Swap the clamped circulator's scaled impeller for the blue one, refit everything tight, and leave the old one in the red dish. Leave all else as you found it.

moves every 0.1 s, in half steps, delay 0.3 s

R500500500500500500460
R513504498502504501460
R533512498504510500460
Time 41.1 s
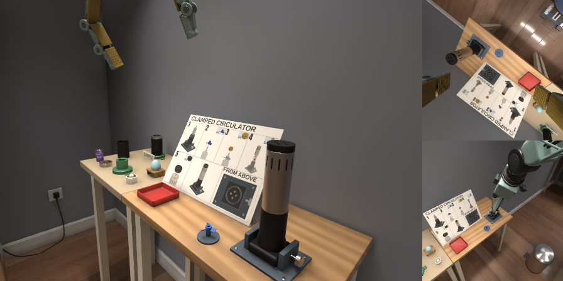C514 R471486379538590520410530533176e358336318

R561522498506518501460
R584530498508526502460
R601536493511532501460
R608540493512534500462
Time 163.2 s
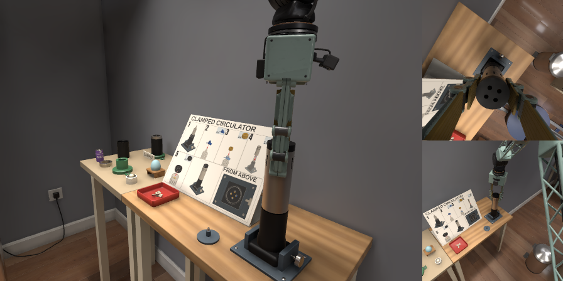C514 R539539373500600500461500408056e452380345

R500504500501586498500
R500504500500584500500
R500504500502584501500
R500504500502586501500
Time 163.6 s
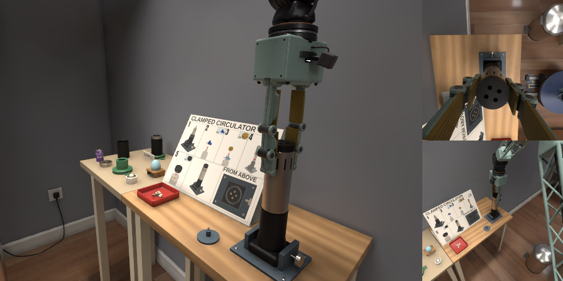C514 R539539373500600500414500449056e452380345

R500504500500586500500
R500504500500586500500
R500504500500586500500
R500504500500586500500
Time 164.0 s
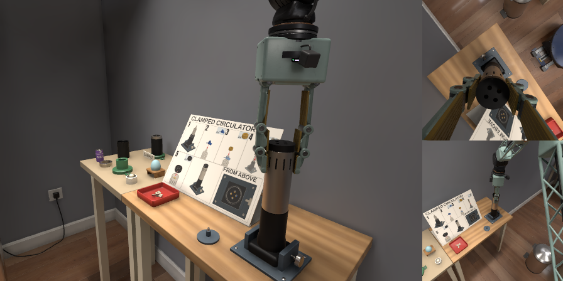C514 R539539373500600500400500508056e452380345

R500504500500584500500
R500506500500574500511
R500506500500544500500
R500506500500516500500
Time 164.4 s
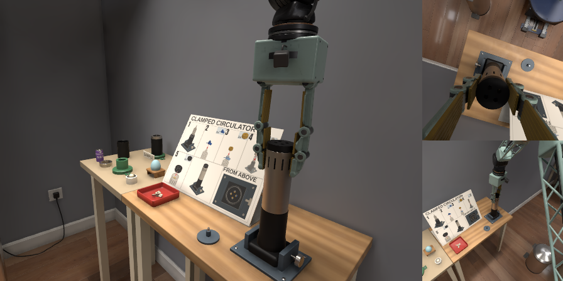C514 R539539373500600500423500564056e452380345

hold
hold
hold
R500498500500490500500
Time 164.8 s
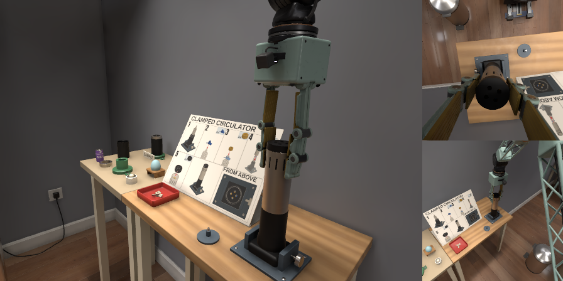C514 R539540373500600500450500587067e452380345

R500498500500460500500
R500498500500430500500
R502498501500416500500
R502498501500416500500
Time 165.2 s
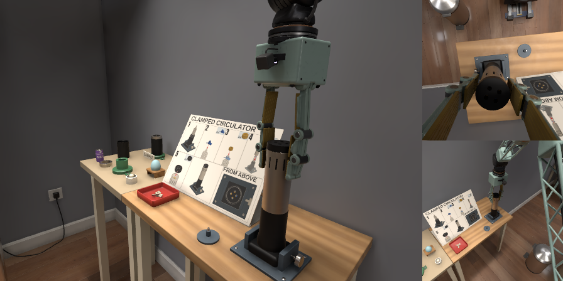C514 R539540373500600500448500585067e452380345

R500498500500418500500
R500500500500428500460
R500500500500456500460
R500500500500486500460
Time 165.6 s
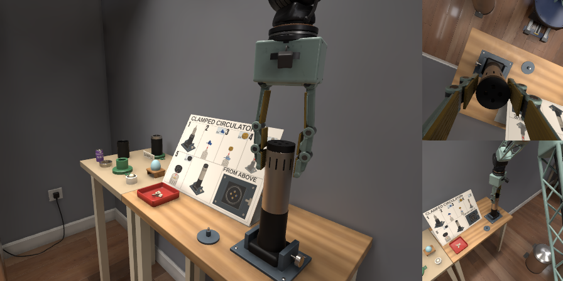C514 R539540373500600500411500545067e452380346

R500500500500500500460
R500500500500502500490
R500500500500502500490
R500500500500510500490
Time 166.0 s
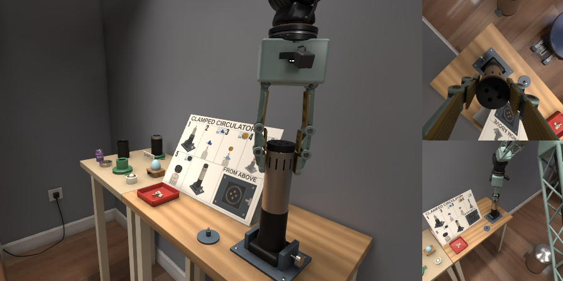C514 R539540373500600500401500512057e452380346

R500500500500538500500
R500500500500564500500
R500500500500574500500
R500500500500576500500
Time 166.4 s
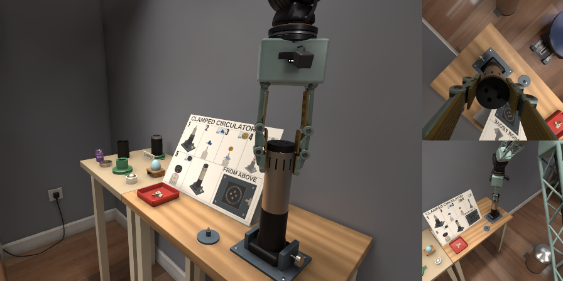C514 R539540373500600500401500515057e452380346

R500500500500578500500
R500500500500572500500
R500500500500552500500
R500500500499532497500
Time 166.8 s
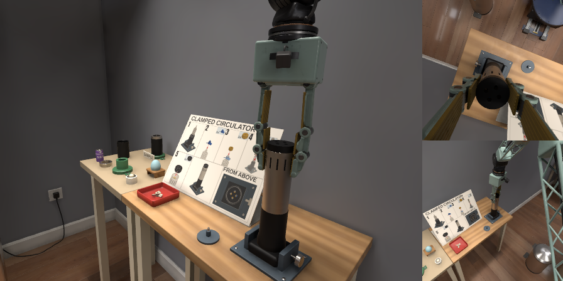C514 R539540373500600500420500560057e452380346

hold
R500500500500506500500
hold
hold
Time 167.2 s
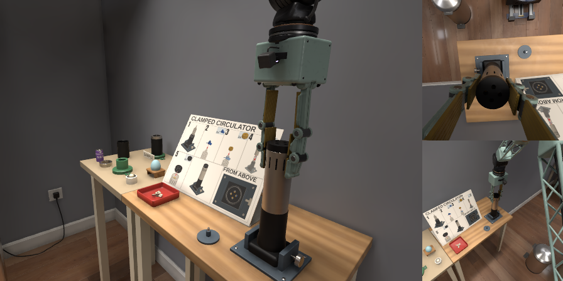C514 R539540373500600500448500585057e452380345

R500500500500502500511
hold
hold
hold
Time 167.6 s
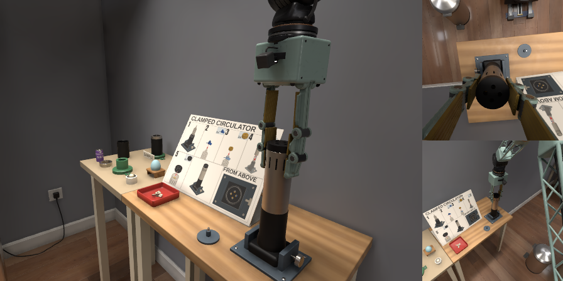C514 R539540373500600500449500586057e452380346

R500496500
R500480500
R500464500
R500454500
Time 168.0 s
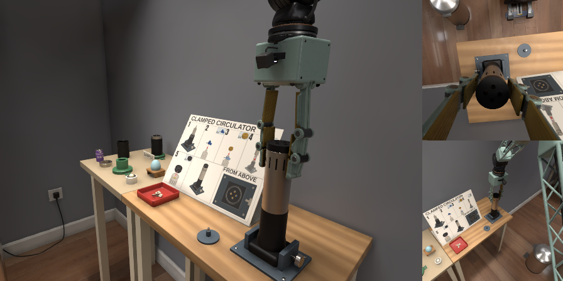C514 R539540373500600500450500586068e452380346

R500456500
R500460500
R500468500
R500484500
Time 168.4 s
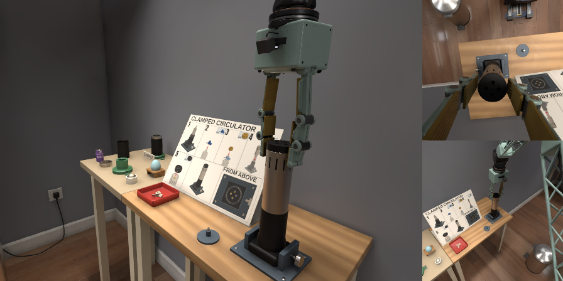C514 R539532373500600500450500586068e449377345

hold
hold
R500500500500500500460
R500500500500500500460
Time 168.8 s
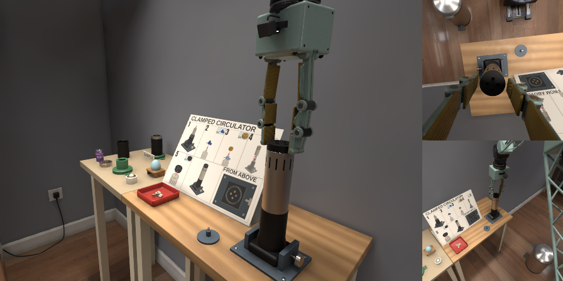C514 R539527373500600500450500586068e446374344

R500500500500500500460
R500500500500500500460
R500500500500500500490
R500500500500500500490
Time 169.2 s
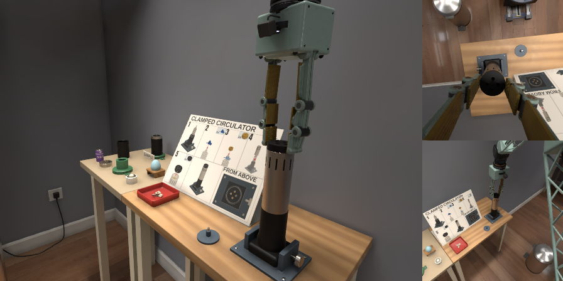C514 R539527373500600500450500586057e446374344

R500502500500500500490
R500504500
R500508500
R500512500
R500516500
R500518500
R500520500
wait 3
R500516500
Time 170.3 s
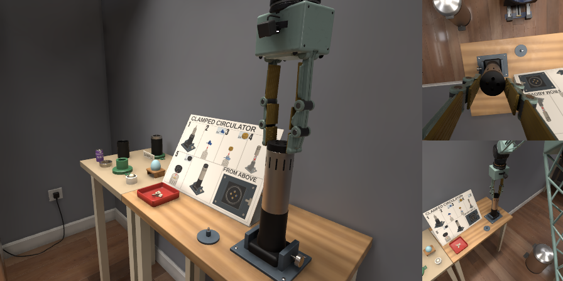C514 R539527373501600500450500586057e447374344

R500514500
R500510500
R500508500
R500504500
R500502500
R500500500
hold
R500498500
R500496500
hold
hold
hold
R500500500
hold
hold
hold
R500500500500500500533
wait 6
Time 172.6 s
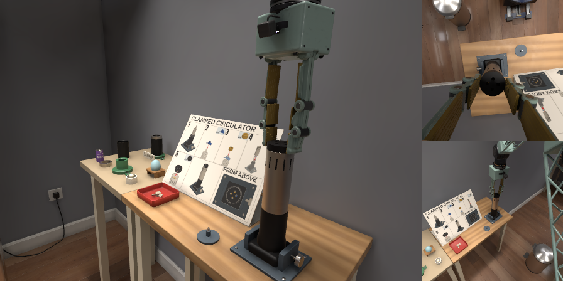C514 R539527373500600500450500587057e446374344

hold
R500492500
R500472500
R497450498501500498500
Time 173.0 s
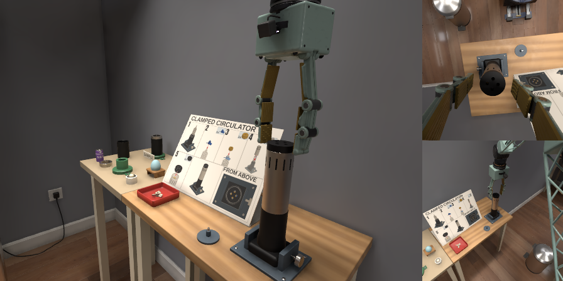C514 R539527373500600500450500587090e446374344

R484432496503498490500
R473428491505496482500
R459438488508494474500
R456456484510494471500
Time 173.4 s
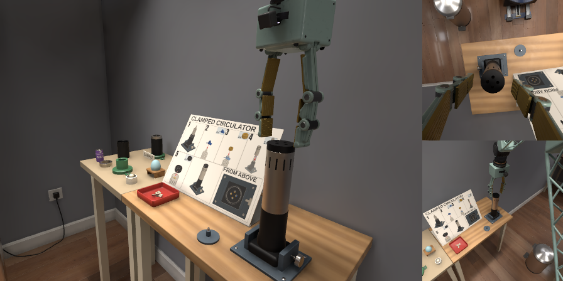C514 R539522373501600500450500587090e444372343

R452468484509494468500
R452468484509494468500
R451470486508494470500
R456472484507494472500
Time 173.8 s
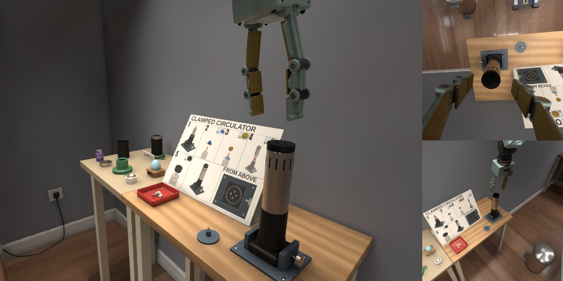C514 R532509371518598506447505585090e425358337

R461476487507496476500
R471482490504498484500
R487492495502498492500
hold
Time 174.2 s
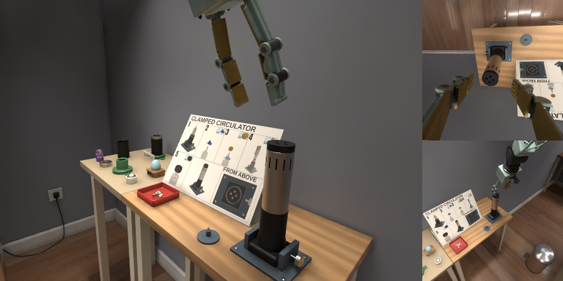C514 R522503368540591513445512583090e404348330

hold
hold
R500500500499500502500
R500500500
